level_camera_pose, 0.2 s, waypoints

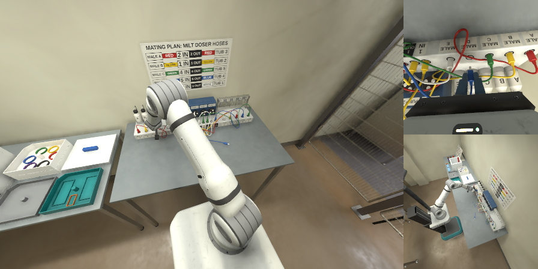R -296 638 698, -16 68 71, -98 0 -21, 13. Base. Head -17 47. Camera 747, 0 73 68, 100 0 0
R426659425484568571402500479013 B500500500 E500500

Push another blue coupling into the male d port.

R426662425484568571402499478001 E500499
